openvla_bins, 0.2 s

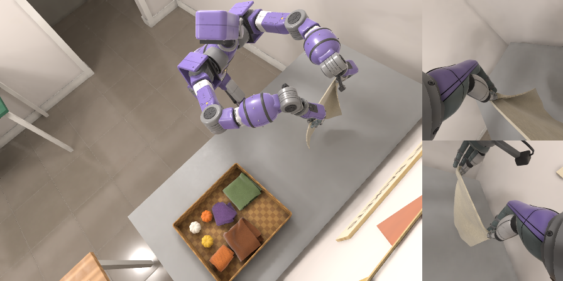R 408 -83 1057, 19 41 89, 98 -10 -17, 0, tips 14 41 125, 20 54 127, 3 54 127, -13 47 122. L 552 -258 1106, 9 20 97, -90 44 -1, 0, tips 11 -37 125, 17 -52 126, 3 -52 126, -13 -47 122. Base. Camera 1311, -19 -41 -89

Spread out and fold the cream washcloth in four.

128 128 128 128 128 128 0 128 128 128 128 128 128 128 128 128 128 128 128 128 128 128 128 128 128 0 128 128 128 128 128 128 128 128 128 128 128 128 128 128 128
